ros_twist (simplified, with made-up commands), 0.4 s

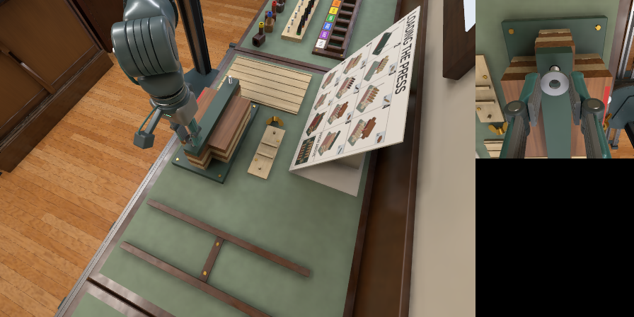R 732 -519 162, 0 1 -100, -94 -34 0, 27. Base. Camera 1015 -627 580, -34 30 -89, 73 69 -4

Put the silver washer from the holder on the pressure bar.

twist: {linear: {x: 0.001, y: 0.002, z: -0.040}, angular: {x: 0.01, y: 0.02, z: 0.00}}
gripper: {position: 0.000}
cmd_vel: {linear: {x: 0.000, y: 0.000}, angular: {z: 0.000}}
